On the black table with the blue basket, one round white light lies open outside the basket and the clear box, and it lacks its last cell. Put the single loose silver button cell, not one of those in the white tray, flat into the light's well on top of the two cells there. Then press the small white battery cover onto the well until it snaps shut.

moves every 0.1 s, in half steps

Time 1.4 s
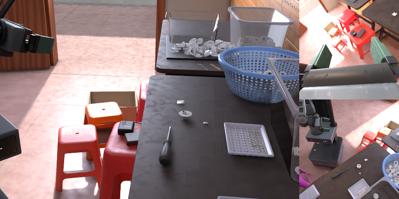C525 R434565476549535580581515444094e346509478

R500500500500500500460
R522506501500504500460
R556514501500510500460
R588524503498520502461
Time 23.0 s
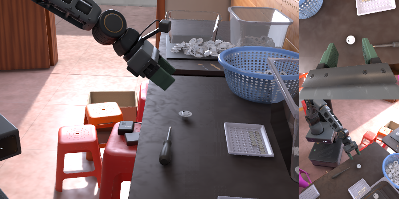C525 R516591475576565493492500400060e402521473

hold
hold
hold
hold
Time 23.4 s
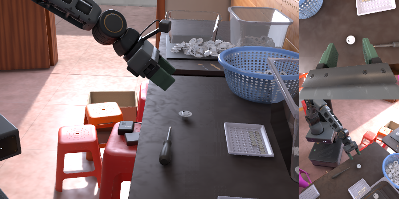C525 R516591475576565493492500400060e402521473

hold
hold
hold
hold
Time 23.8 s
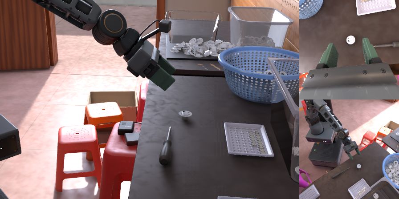C525 R516591475576565493492500400060e402521473

done
